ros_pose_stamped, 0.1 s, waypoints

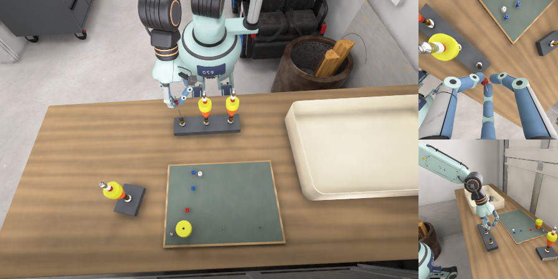R 432 -130 172, 24 -5 -97, 23 -97 10, 13, tips 0 -17 146, 10 6 145, -12 7 146. Base. Camera 842 -24 689, -46 -1 -89, 5 100 -4
pose: {position: {x: 0.4320, y: -0.1302, z: 0.1719}, orientation: {x: 0.985, y: 0.122, z: 0.118, w: 0.038}}
gripper: {position: 0.0127}
thumb: {thumb_x: 0.0000, thumb_y: -0.0168, thumb_z: 0.1462}
index: {index_x: 0.0104, index_y: 0.0061, index_z: 0.1451}
middle: {middle_x: -0.0123, middle_y: 0.0071, middle_z: 0.1462}
base: {forward: 0.0000, left: 0.0000, turn_left: 0.000}

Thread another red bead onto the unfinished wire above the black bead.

pose: {position: {x: 0.4342, y: -0.1298, z: 0.1729}, orientation: {x: 0.984, y: 0.126, z: 0.116, w: 0.040}}
gripper: {position: 0.0101}
thumb: {thumb_x: 0.0000, thumb_y: -0.0151, thumb_z: 0.1456}
index: {index_x: 0.0102, index_y: 0.0065, index_z: 0.1446}
middle: {middle_x: -0.0109, middle_y: 0.0047, middle_z: 0.1452}
base: {forward: -0.0005, left: 0.0004, turn_left: 0.000}
